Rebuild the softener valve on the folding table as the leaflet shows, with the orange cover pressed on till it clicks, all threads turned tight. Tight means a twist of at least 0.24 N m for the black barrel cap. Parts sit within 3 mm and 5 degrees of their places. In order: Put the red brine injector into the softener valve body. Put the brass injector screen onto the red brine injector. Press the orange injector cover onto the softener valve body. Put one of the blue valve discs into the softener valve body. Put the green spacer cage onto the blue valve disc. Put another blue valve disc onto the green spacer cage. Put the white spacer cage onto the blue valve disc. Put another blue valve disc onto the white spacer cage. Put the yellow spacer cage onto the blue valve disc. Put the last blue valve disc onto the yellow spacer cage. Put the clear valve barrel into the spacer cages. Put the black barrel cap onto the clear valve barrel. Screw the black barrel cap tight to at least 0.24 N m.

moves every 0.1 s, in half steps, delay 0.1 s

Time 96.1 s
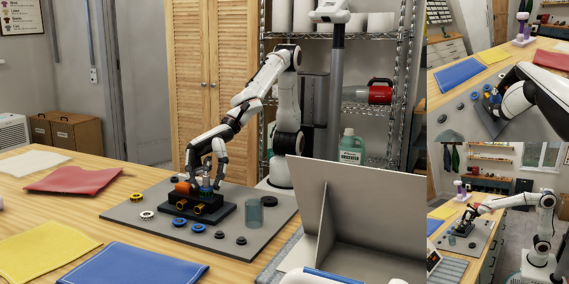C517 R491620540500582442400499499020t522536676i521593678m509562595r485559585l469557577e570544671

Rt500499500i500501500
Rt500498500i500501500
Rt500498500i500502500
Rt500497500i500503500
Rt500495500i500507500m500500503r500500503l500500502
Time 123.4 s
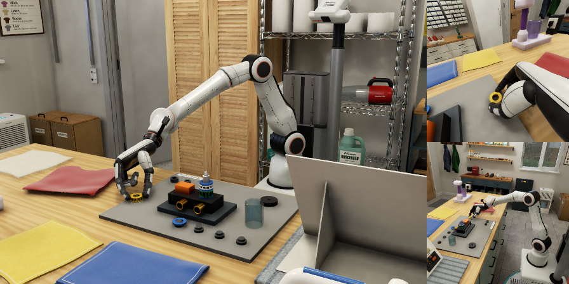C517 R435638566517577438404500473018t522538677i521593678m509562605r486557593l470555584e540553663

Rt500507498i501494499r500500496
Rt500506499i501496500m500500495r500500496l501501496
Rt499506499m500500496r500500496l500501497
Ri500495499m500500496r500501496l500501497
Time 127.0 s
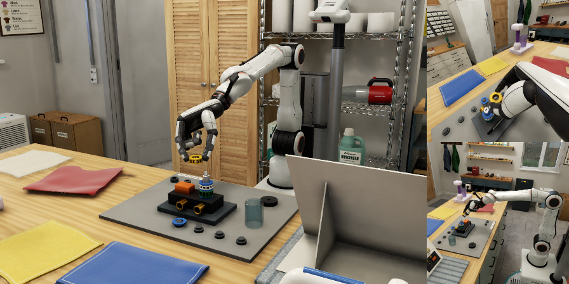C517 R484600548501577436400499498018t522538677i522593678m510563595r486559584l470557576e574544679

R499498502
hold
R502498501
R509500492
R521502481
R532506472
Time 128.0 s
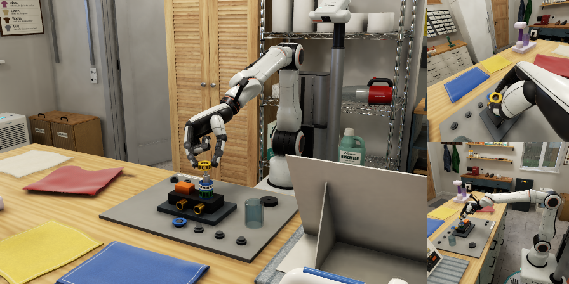C517 R491604540500577436400499498018t522538677i521593678m510563595r486559584l470557576e573544676

R500516503
R500516503
R500520503
R500522503
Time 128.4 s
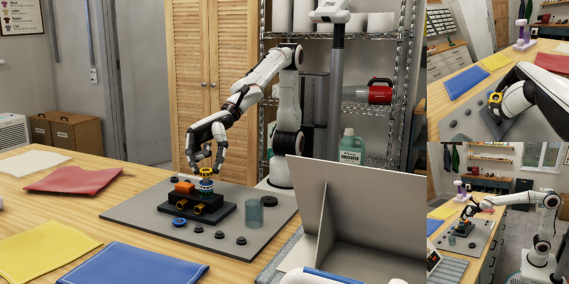C517 R491609540501576436400499498018t522538677i521593678m510563595r486559584l469558576e572544676

R500518503
R500510503
R500504503500502500500
hold
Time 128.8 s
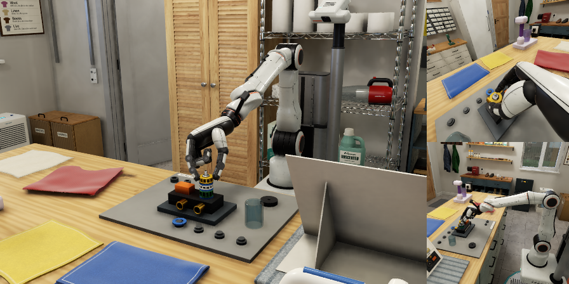C517 R491612540501576435400499498018t522538677i521593679m510563595r486559584l469558576e572544675

R500498500
Rt500504499i501495499
Rt500502500i500498500
R500496503t500499500i500501500
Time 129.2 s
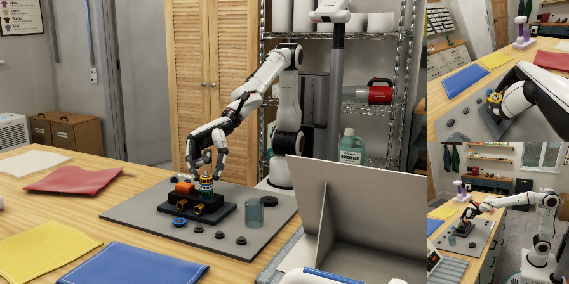C517 R491613540500576436400499499019t522538677i521593679m510563595r486559584l469558576e572544675

Rt500499500i500501500
Rt500498500i500502500
Rt500498500i500502500
Rt500495500i500506500m500500501r500500501l500500501
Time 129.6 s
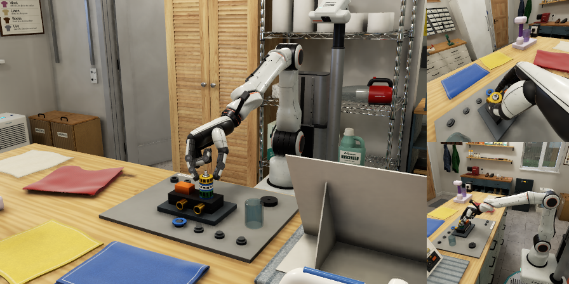C517 R491612540500576436400499499022t522536677i521595679m510563595r486559584l469558576e572544675

Rt500493500i500508500m500500503r500498504l501498503
Rt500495500i500506500r500498507l501498504
Ri500502499m499500503r500499507l501498504
Rm499499507r500500503l501499503
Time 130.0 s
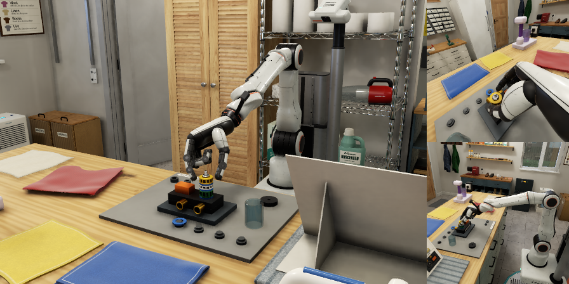C517 R491612540500576436400499499032t522530677i521603679m509563598r486557590l470556580e572544675

Rm500498506r500500502l500500503
Rt500501500m500499504
Rm500501502r499500502l500500502
R500496503
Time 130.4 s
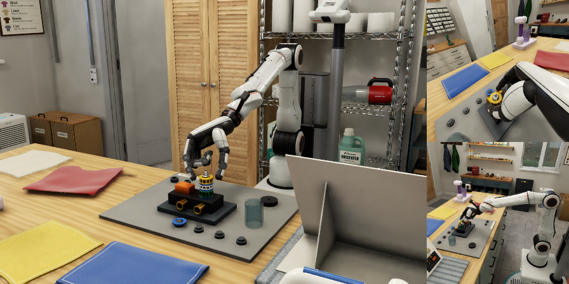C517 R491612540500576436400499499031t522530677i521603678m509561604r486557593l470555584e572544675

R500484500
R497470497503502500500
R487460481511504499500
R473460461520508501500
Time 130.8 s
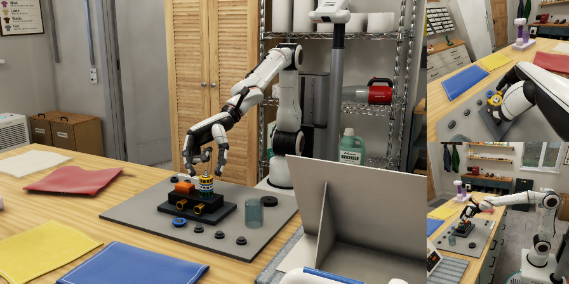C517 R490607539499579438400499501031t522531677i521603678m509562605r486557594l470555584e571544673

R463482448527510499500
R460506442531512498500
R461522444533514499500
R469536453531514500500
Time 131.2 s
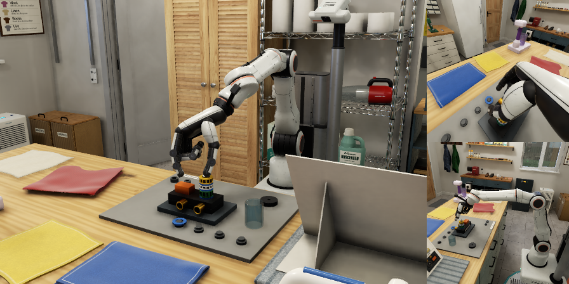C517 R481607528496591458401500510031t522531677i521603678m509562605r486557594l470555584e561550650

R474546460530514499500
R479554466529512496500
R484564473529512496500
R487566481527512496500
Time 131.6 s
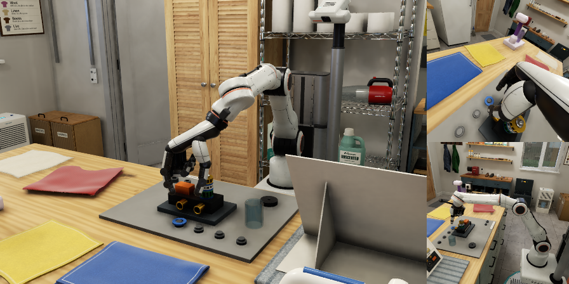C517 R476620521496598481402499520031t522531677i521603678m509562605r486557594l470555584e553565627

R493558489518508497500
R497540497510504498500
R499516502
R499502502502500501500
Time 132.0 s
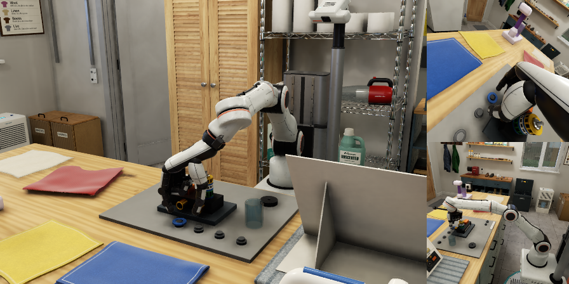C517 R475629520497600491403499525031t522531677i521603678m509562605r486557594l470555584e550574619

hold
R502500501500500500500
R500498503
hold
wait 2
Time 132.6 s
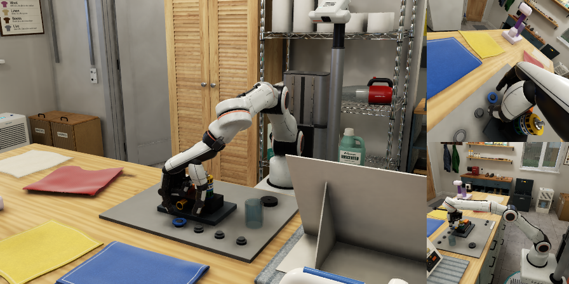C517 R475629520497600491403499525031t522531677i521603678m509562605r486557594l470555584e550574619

R489506504
R479516506
R481526507
R489530507
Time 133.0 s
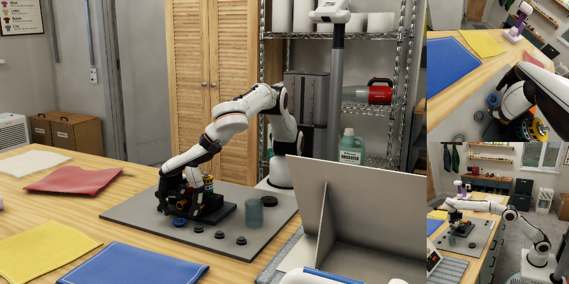C517 R472633521497600492403499524031t522531677i521603678m509562605r486557594l470555584e549575619

R496526505
R500518503
R500506503500500500500
hold
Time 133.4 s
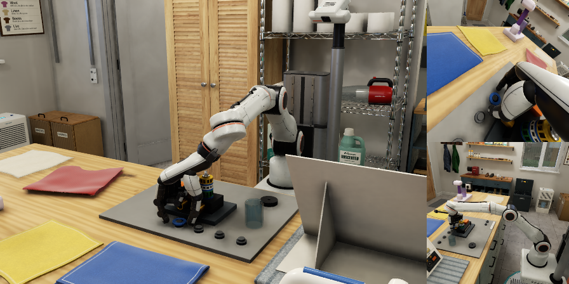C517 R472637521497600491403499524031t522531677i521603678m509562605r486557594l470555584e549575619

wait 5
Rt500506500i500496500
hold
Rt500505500i500496500
Rt500505500i500496500
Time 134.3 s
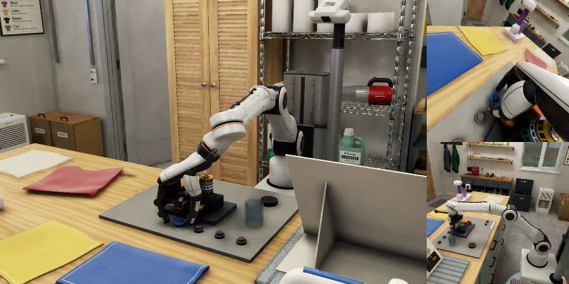C517 R472637521497600492403499524024t522536677i522600678m509562605r486557594l470555584e548575619

Rt499505500i499496500
Rt499505500i499496500
Rt500499499i500495500
Ri500495500
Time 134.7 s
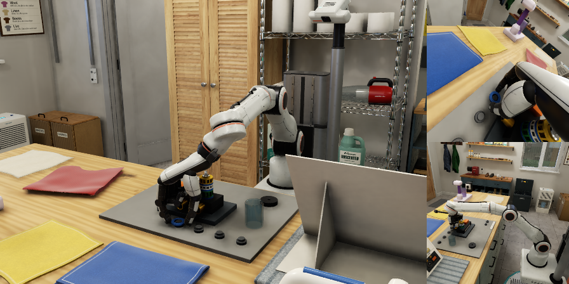C517 R472637521497600491403499524019t521539677i521596678m509562605r486557594l470555584e549575619

Rt500503499i500499499
Rt500509499i500497499m500500498r500501498l501501499
Rt500510499i500496499m500499495r500500496l501501496
Rm500500495r500500496
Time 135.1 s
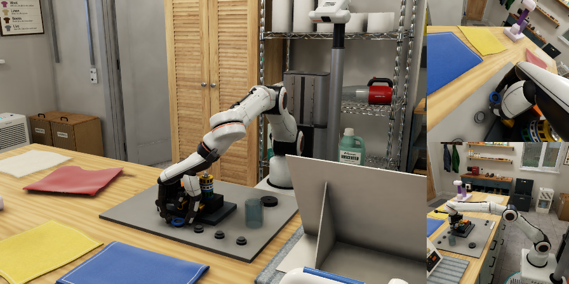C517 R472637521497600491403499524018t521539677i521595678m509562604r486557593l470556584e548575619

Ri501494499m500500495r500500496l501501496
Rm500500496r500500496l501501497
Rm500500496r500501496l500501497
Rm500500496r500501496l500501497
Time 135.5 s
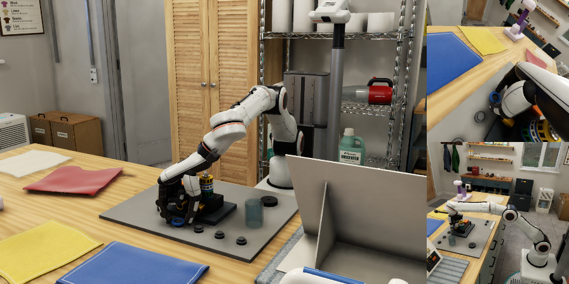C517 R472637521497600491403499524017t521540677i522594678m509562598r486557587l470557578e549575619

Ri500495499m500500496r500501496l500501497
R499492502
R499478502m500501497r500501497l500501498
R500460503
